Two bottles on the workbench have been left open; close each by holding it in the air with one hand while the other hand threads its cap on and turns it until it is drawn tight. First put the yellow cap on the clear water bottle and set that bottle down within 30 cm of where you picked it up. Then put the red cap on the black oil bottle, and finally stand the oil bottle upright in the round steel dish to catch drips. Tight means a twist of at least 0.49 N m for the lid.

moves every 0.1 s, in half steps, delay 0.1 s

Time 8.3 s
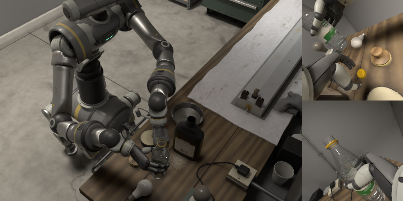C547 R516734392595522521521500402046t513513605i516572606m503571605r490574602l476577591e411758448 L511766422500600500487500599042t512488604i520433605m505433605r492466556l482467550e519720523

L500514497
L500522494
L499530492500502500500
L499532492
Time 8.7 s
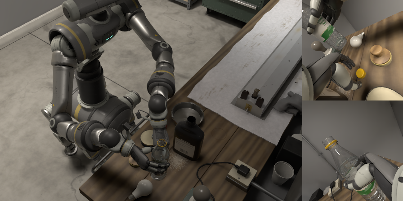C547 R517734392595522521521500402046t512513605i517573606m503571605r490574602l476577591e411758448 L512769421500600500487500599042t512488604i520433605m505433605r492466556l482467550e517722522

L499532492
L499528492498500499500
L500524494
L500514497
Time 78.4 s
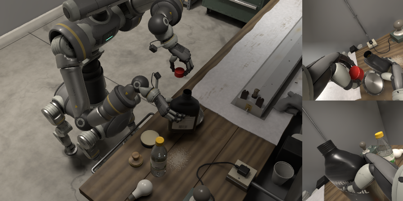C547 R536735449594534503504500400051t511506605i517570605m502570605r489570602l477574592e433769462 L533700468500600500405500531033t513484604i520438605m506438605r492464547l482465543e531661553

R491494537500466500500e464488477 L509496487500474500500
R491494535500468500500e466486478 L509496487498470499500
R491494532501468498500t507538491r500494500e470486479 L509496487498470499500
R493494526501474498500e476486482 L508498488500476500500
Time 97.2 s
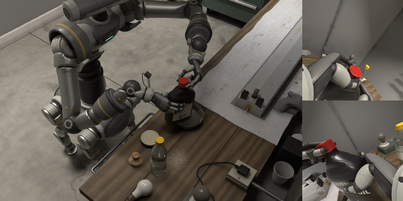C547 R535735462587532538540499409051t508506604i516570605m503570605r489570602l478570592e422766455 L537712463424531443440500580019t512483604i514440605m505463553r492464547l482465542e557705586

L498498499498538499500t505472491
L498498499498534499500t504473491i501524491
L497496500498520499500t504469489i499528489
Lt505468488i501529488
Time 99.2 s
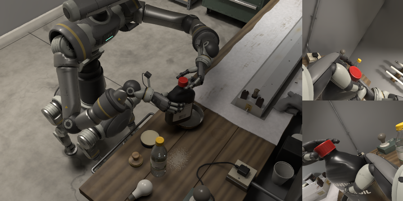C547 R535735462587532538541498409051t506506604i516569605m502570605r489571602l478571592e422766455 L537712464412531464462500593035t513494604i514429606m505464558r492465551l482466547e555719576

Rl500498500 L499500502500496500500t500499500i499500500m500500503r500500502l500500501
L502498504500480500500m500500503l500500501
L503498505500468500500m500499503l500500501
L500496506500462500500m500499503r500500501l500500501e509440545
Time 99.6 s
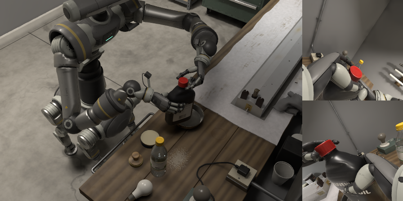C547 R535735462587532538541498409051t507506604i516569605m502570605r489570602l478571592e422766455 L537712464416531456453500588034t513493604i513428606m505464562r492465554l482467548e556718579

Rl500497501 L497498503500466500500r500500501
L496498505500476500500m500500501
L497502503500484500500m500500499r500501501
L500500500500488500500l501501501
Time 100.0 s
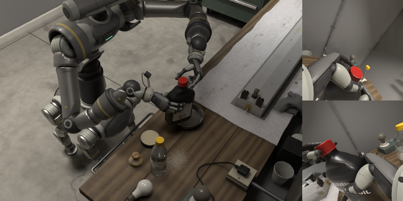C547 R534735462587532538541498409051t507506604i516569605m502570605r489570602l478571592e422765455 L537712464428531439435500576035t513493604i513428606m505463564r492465555l482467549e557705587

Rt507539491l500498500 L497498500500490500500
L497498503502490501500e493452502
L497500503502490501500e496478505
L496502502500484500500e505522504
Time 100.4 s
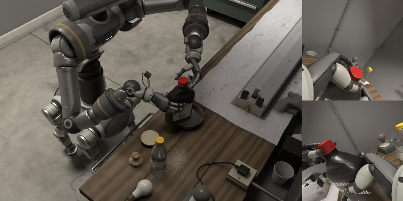C547 R534735462587532538541498409051t507506604i516569605m502570605r489570602l478571592e422765455 L537712464432531433430500571035t513493604i513428606m505463563r492466556l482467550e556693588

L494500500500474500500m500501499
L499498502500464500500
L500494503498462499500
L497494503498462499500
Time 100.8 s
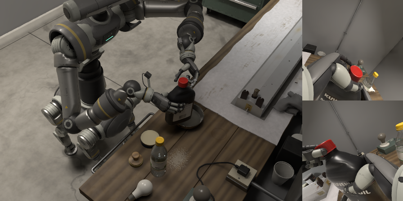C547 R535735462587532538541498409051t507506604i516569605m502570605r489570602l478571592e422766455 L537712464448532421416500555034t513493604i513428606m505464562r492466556l482467550e557704588

L496498502500462500500
L496500502499462502500
L494500500499462502500m500500501e495510461
L493498502500462500500
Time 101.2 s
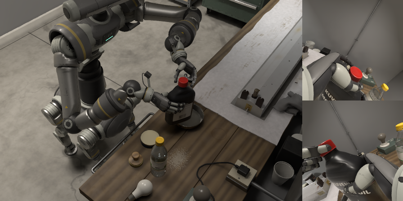C547 R535735462587532538541498409051t507506604i516569605m502570605r489570602l478571592e422766455 L538712464472531409404500529034t513493604i513428606m505464562r492466556l482467550e557712583

L492498501500462497500e489514448
L494500500501462498500e485536439
L496502499500462500500m500499500e479548433
L496502499500468500500e478542441
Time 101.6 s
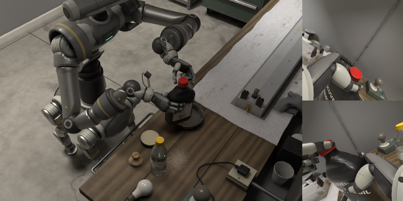C547 R535735462587532538541498409051t507506604i516569605m502570605r489570602l478571592e422766455 L538711464499531405400500501034t513493604i513428606m505464563r492466556l482467550e555716572

L496500499500482500500
hold
hold
hold
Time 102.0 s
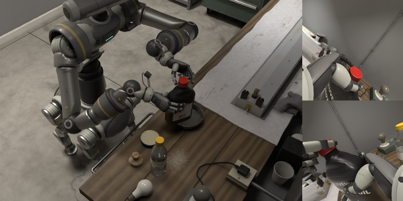C547 R535735462587532538541498409051t508506604i516569605m502570605r489570602l478571592e422766455 L538711464510530405401500489035t513493604i513428606m505463562r492466556l482467550e552721565

hold
L496502499m501501500
L494502498t500498500i500501500m500501500
L494502498t500495500i500504500
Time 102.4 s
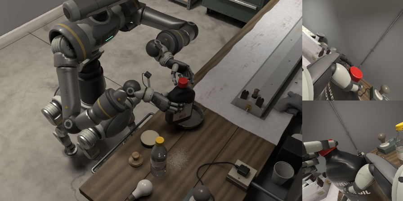C547 R535735462587532538541498409051t508506604i516569605m502570605r489570602l478570592e422766455 L537712464510530405401500489034t513493604i513428606m506463562r492466556l482467550e552721565

hold
Lt500495500i500504500
Lt500496500i500505500
Lt499501500i500505500
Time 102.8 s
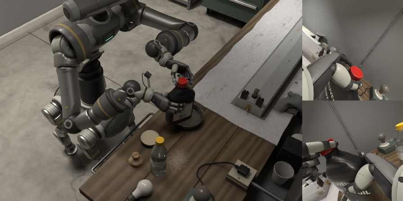C547 R535735462587532538541498409051t508506604i516569605m502570605r489570602l478570592e422766455 L537712463510531405401500490028t513488605i513433606m505464562r492466556l482467550e551722564

Li500505500
Li500505500
Li500506500
Li500506500
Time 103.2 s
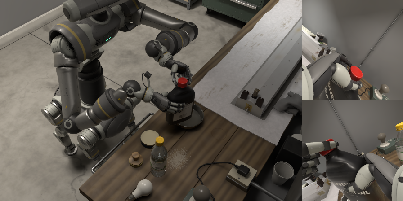C547 R535735462587532538541498409051t508506604i516569605m502570605r489570602l478570592e422766455 L537712463510531405401500490026t513490605i513439606m505464562r492466556l482467550e551722564

Li500506500
Lt501491499i501508498
Lt502476495i503521492m500500498r500500498l500500498
Lt503464489i505532484m500500497
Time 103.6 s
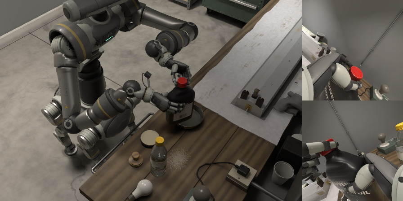C547 R535735462587532538541498409051t508506604i516569605m502570605r489570602l478570592e422766455 L537712463510531405401500489023t513488604i513443606m505464562r492466556l482467550e551722564

L498498499500502500500t503462487i506534482r500500497l501500498
L501498498500514500500t502468491i504528488m500500497l501500498
L503500500500528500500t502472493i504525490r500500498
L503500500500534500500m500500497r500500498l500500498
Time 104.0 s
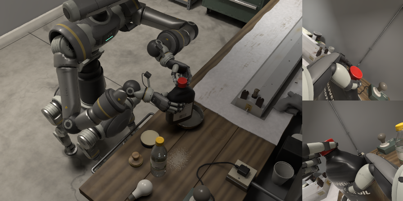C547 R534735462587532538540498409051t508506604i516569605m502570605r489570602l478570592e422766455 L537712463503531405400500497020t513486604i513444605m505463558r492466553l483467547e552722566

L500500497500536500500t502474493r500500498l500500498
L500500497500536500500t501482497i503518495m500500497r500500498e510492546
L502500501500536500500r500500498l500500498
L502500501500536500500m500500498r500500498l500499498
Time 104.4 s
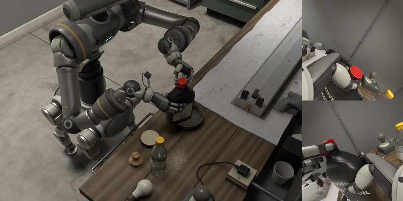C547 R535735462587532538540498409051t508506604i516569605m502570605r489570602l477570592e422766455 L537712462478531407403500523021t512486604i512443605m505463555r492467550l482467545e555722576

L500500500500536500500i503519494m500499498r500499498
L501500498500536500500t502481496i504521493
L500500500500536500500t502482497i504519494l500499499
L499500502500536500500i503519494r499499499e506458521
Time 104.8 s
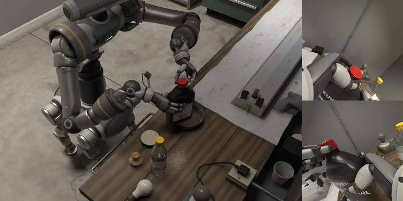C547 R535735462587532538540498409051t507506604i516569605m502570605r489570602l477570592e422766455 L536712462454531417412500548021t512486604i513443606m505463553r492466548l482466543e556720583

L500500500500534500500t501483497
L500498500500530500500l500499500
L500500500502526501500
L501500498500524500500t502481496i503520493r500499499e500464497
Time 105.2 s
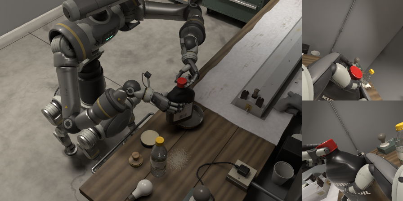C547 R535735462587532538540498409051t507506604i516569605m502570605r489570602l478570592e421766455 L536712463436531430426500568021t512486604i513443606m505462553r491465548l482465543e557710587

L501498498500524500500t502477495i503524491
L500498500501526498500t502479495i502522492r500499499
L498498499501530498500t502483497i502518494
L497500500500534500500
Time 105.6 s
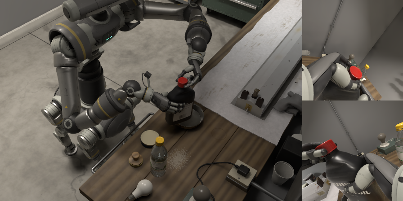C547 R535735462587532538540498409051t507506604i516569605m502570605r489570602l478571592e422766455 L536712463424532443440500580021t512486604i512443605m505462553r491464547l482465543e557709585

L497500500499536502500
L498498499500536500500
L498498499498528499500
hold
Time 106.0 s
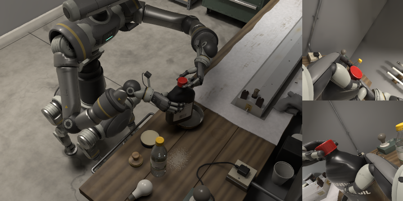C547 R535735462587532538540498409051t507506604i516569605m502570605r489570602l478571592e422766455 L536712463412531464462500593021t512487604i514443605m505462553r491464547l482465543e555720576

L497498503500504500500
hold
hold
Lt501491499i500509498
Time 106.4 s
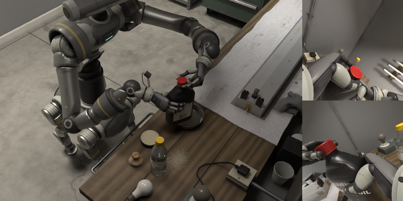C547 R534735462587532538540498409051t507506604i516569605m502570605r489570602l478571592e422765455 L536712463411531467466500594021t512486604i514443605m505462553r491464547l482465543e554721574

Lt501500500i500501500
Lt500501500i500499500
hold
Rt509539491m501488497r500495500l499497501 Lt501501500i501500500
